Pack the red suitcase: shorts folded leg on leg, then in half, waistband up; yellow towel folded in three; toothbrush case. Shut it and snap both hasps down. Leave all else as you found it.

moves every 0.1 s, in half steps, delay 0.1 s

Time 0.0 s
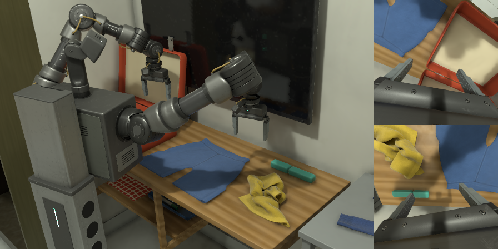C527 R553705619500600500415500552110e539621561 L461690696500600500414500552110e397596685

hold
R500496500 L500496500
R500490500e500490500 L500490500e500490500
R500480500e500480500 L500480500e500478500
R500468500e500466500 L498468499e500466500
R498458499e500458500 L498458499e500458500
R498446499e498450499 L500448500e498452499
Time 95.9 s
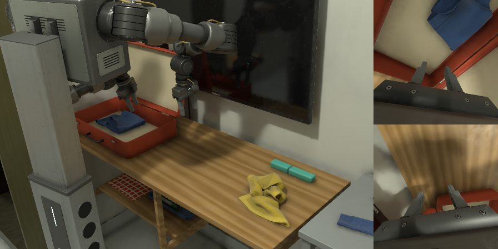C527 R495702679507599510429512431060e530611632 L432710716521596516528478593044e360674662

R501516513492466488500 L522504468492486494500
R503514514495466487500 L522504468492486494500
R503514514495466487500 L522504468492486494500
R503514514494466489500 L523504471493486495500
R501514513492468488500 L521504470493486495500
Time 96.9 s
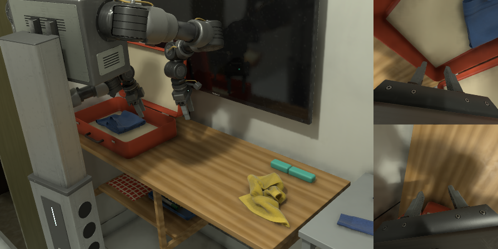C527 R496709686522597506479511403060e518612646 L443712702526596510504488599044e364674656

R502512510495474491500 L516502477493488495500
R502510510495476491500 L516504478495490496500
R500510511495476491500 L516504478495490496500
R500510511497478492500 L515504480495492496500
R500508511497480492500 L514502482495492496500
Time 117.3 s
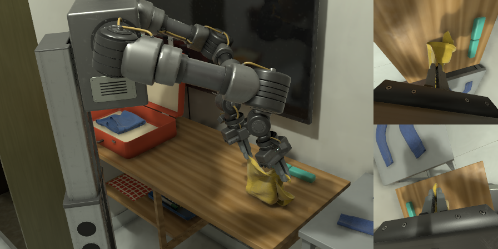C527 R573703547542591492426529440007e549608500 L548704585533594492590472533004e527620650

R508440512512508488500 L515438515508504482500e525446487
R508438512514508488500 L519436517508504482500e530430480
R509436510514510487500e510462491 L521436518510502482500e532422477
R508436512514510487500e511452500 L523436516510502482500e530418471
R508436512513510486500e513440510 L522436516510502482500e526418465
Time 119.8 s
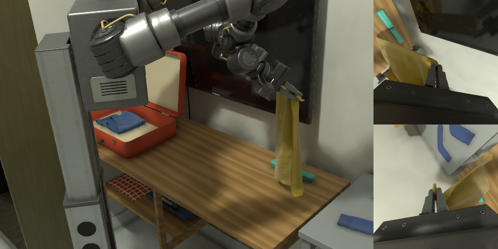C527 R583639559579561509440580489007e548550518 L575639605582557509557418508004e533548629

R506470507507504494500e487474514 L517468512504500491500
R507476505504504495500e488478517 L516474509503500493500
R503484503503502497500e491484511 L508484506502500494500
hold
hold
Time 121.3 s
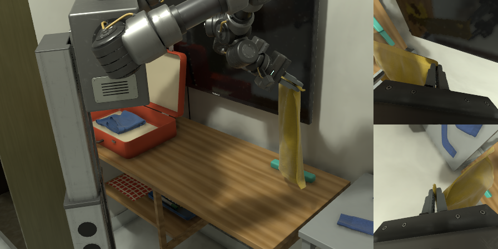C527 R584634566581557514443582491007e548546525 L576634613584553514552415509004e529546634

R499498508 L499500508 B500500559
B500500567
R498500504 B500500574
R497500501 L497498501 B500500579
B500500580
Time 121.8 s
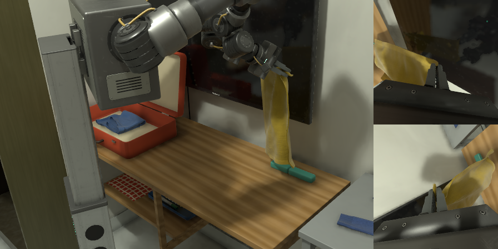C527 R579634603575558533447582477007e554546554 L560634647578553534548415521004e509546656

B500500580
B500500577
B500500572
B500500564
B500500553
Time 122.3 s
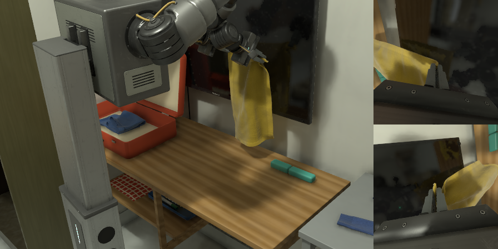C527 R566634638565558550454582465007e553546581 L537634675568553551542415532004e488546670

R502498494 B500500542
L502500496 B500500528
L504500495 B500500514
R504500495
hold
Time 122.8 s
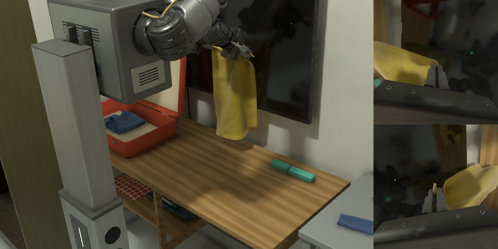C527 R557634652559557557458582460007e550546597 L524634686561553559538415536004e473546676

hold
hold
hold
hold
hold
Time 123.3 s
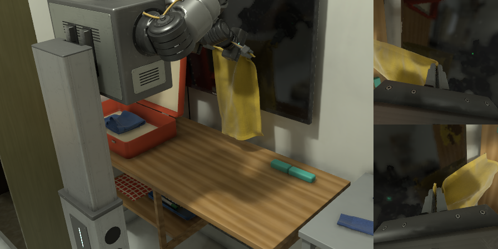C527 R557634651559557557458582460007e551546596 L524634686561553559538415536004e474546676

hold
hold
hold
hold
hold
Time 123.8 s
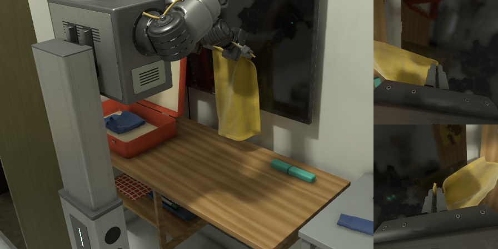C527 R558634651559557557458582460007e551546596 L525634685561553559538415536004e474546676

hold
hold
hold
hold
hold
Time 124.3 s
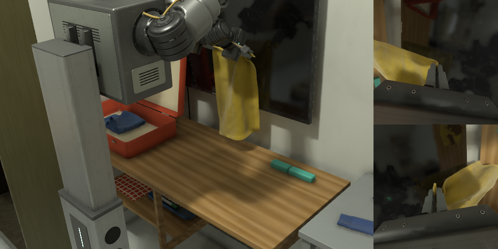C527 R558634651559557557458582460007e551546596 L525634685561553559538415536004e474546676

hold
hold
hold
hold
hold
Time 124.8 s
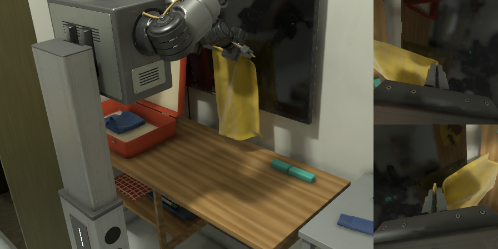C527 R558634651559557557458582460007e551546596 L525634686561553559538415536004e474546676

hold
hold
hold
hold
hold
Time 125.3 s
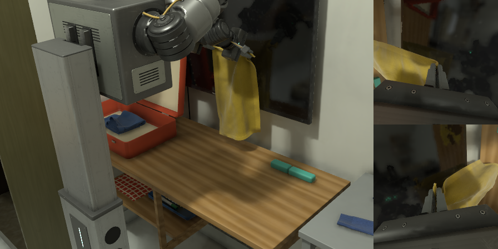C527 R558634651559557557458582460007e551546596 L525634686561553559538415536004e474546676

hold
hold
hold
hold
hold
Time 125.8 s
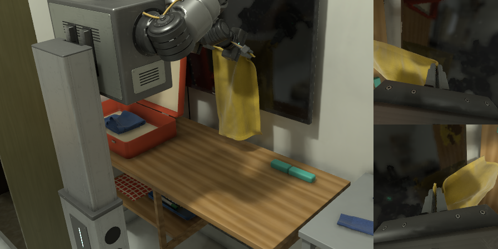C527 R558634651559557557458582460007e551546596 L525634685561553559538415536004e474546676

hold
hold
hold
hold
hold
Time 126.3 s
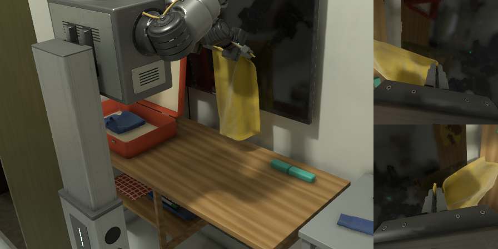C527 R558634651559557557458582460007e551546596 L525634685561553559538415536004e474546676

hold
hold
hold
hold
hold
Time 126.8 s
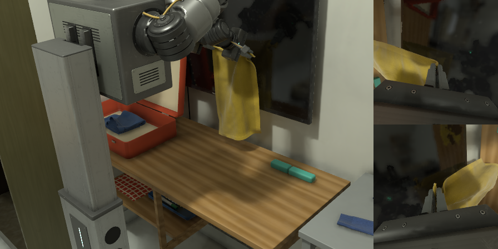C527 R558634651559557557458582460007e551546596 L525634685561553559538415536004e474546676

hold
hold
hold
hold
hold
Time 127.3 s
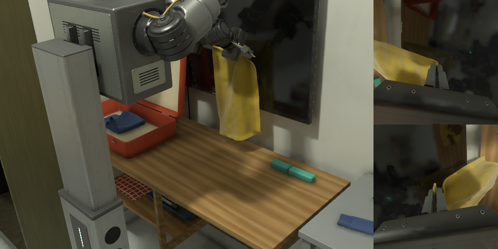C527 R558634651559557557458582460007e551546596 L525634685561553559538415536004e474546676

hold
hold
hold
hold
hold
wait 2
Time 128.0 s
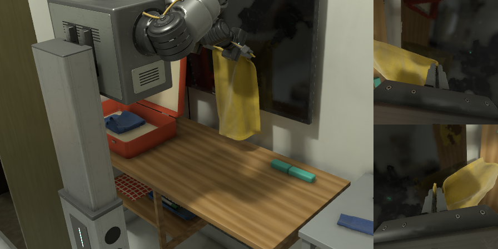C527 R558634651559557557458582460007e551546596 L525634685561553559538415536004e474546676

hold
hold
hold
hold
hold
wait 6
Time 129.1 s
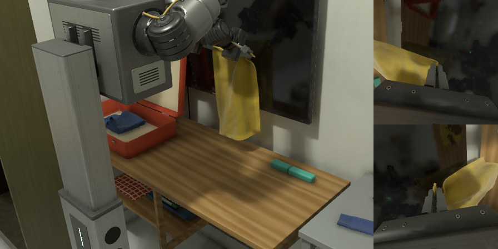C527 R558634651559557557458582460007e551546596 L525634685561553559538415536004e474546676

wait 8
R500514500499500502500 L500514500497500501500
R500530500498498504500 L498530499495500502500
R501544498498498506500 L498544499492502503500
R501546498499498506500 L500546500492502503500
R499546497499498508500 L498546499490502504500
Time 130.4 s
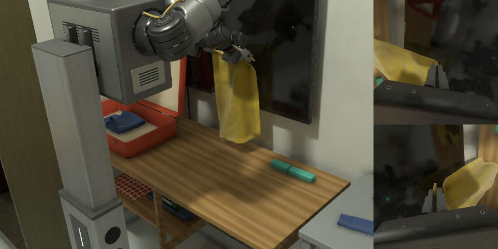C527 R558640651557559557457580459007e554551596 L524640685561555557540417539004e473551680

R496546498499498508500 L497546497490502504500
R494546498499498508500e530546487 L495548496490502504500e484542537
R495548496499498508500e536556483 L495548496490502504500e480554542
R496548494497496507500e535554478 L495550496489502506500e477554544
R498550495497496507500e531550478 L495550496489502506500e471556547
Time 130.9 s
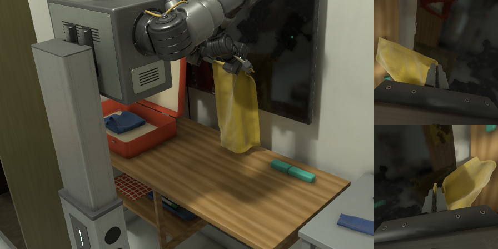C527 R557651650553563557452577458007e561562593 L524651685560562551543421544004e469561688

R493550495498496510500e533552475 L494550493487502505500e470560546
R491548492498496510500e536558467 L491548492488502503500
R484548487499496513500e536556467 L484548487488504503500
R480546481499496513500 L478546480488504503500
R472546473498496514500 L471546472486504503500
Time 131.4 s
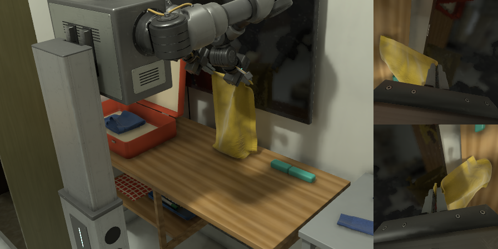C527 R555663648546569557448572455007e568574586 L522663683558568544547428551004e463572696

R466544468498496514500 L467546466484504502500e469548528
R461546464498496514500 L463546465486504503500e466560529
R459544463496496514500 L461544464485504504500
R461542464495496513500 L461542464487504505500
R460540461495496513500 L460540461487504505500
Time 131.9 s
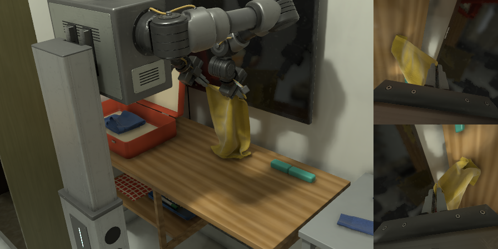C527 R547673641536574556442565452007e571583582 L514673675558574534550435557004e457584702

R459540459495498511500e502532494 L459540459489502506500
R457538458495498511500e503542488 L457538458489502506500
R454538459493498510500e505554483 L455538457490502509500
R455538457493498512500e509554478 L453540458490502509500
R455538457493496512500e503544482 L455538457491502507500
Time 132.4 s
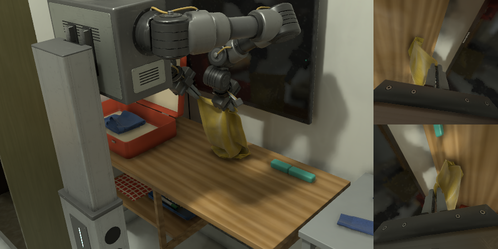C527 R537682631528580553437557448007e572593579 L504682666555580526554443561004e456591701

R455540457495498513500e498538488 L455542457489502506500
R457542458493498510500 L457542458490502509500
R456544460492498508500 L458544460492502509500e489552495
R458544460491498507500 L458544460494502508500e487562495
R458544460491500507500 L459544463494500508500
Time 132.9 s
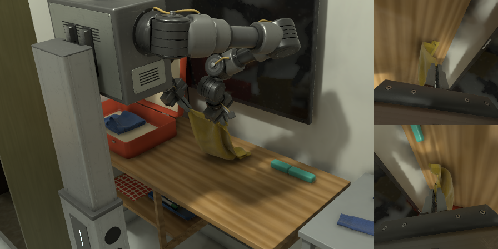C527 R527692622521585549434549444007e570602578 L494692656550585519559451564004e454603700

R460546461491500507500 L460546461494500508500
R459548463493500506500e487560486 L462546462494500508500
R462546462493498506500e492566468 L460546461493502510500
R462546462493498506500e491562470 L461546464492502509500
R463544465492498508500e486548477 L461546464492502508500e468552493
